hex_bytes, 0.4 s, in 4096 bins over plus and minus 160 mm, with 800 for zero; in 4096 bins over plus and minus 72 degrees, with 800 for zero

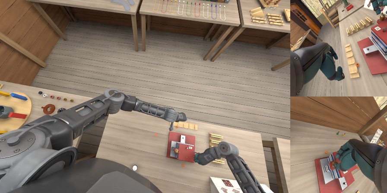R 378 829 -155, 0 100 1, -82 1 -58, 17, tips 15 31 124, 24 63 125, 6 63 125, -10 40 66. L 259 838 99, 0 100 0, -100 0 -8, 18, tips 17 -24 107, 17 -70 108, 6 -43 74, -10 -40 66. Base. Camera 996, 0 94 33, 100 0 0

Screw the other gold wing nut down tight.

8077FE8B5800801808D33800800800800800800800800800800800800800800800800800800D04800800800800800800800800800800800800800800800
